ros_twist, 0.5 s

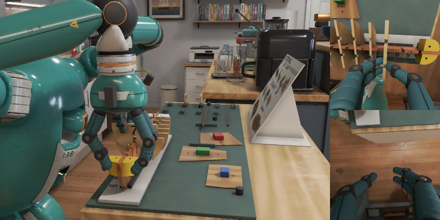R 435 -466 166, 2 1 -100, 100 0 2, 34, tips 0 -26 145, 12 25 146, -12 25 147. L 353 -165 141, 3 8 -100, 0 -100 -8, 1, tips 0 9 145, 12 -9 146, -12 -9 146. Base. Camera 596 -1004 384, -16 96 -23, 99 16 0

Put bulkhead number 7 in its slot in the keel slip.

right_twist: {linear: {x: 0.000, y: 0.000, z: 0.000}, angular: {x: 0.00, y: 0.00, z: 0.00}}
right_gripper: {position: 0.034}
right_thumb: {thumb_x: 0.000, thumb_y: 0.000, thumb_z: 0.000}
right_index: {index_x: 0.000, index_y: 0.000, index_z: 0.000}
right_middle: {middle_x: 0.000, middle_y: 0.000, middle_z: 0.000}
left_twist: {linear: {x: 0.001, y: 0.000, z: -0.024}, angular: {x: 0.01, y: 0.01, z: 0.01}}
left_gripper: {position: 0.000}
left_thumb: {thumb_x: 0.000, thumb_y: 0.000, thumb_z: 0.000}
left_index: {index_x: 0.000, index_y: 0.000, index_z: 0.000}
left_middle: {middle_x: 0.000, middle_y: 0.000, middle_z: 0.000}
cmd_vel: {linear: {x: 0.000, y: 0.000}, angular: {z: 0.000}}
